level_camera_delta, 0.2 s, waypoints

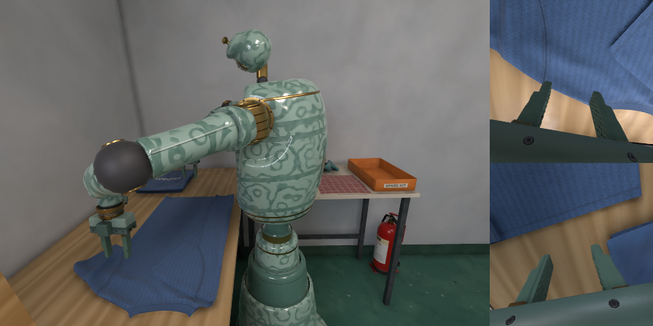R -314 440 1168, -1 100 0, -99 -1 13, 51. L -391 444 566, -2 100 -9, 99 0 -13, 51. Base. Camera 1357, -1 31 95, 100 4 0

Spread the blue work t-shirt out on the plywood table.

R500500500 L500500500 B519502496
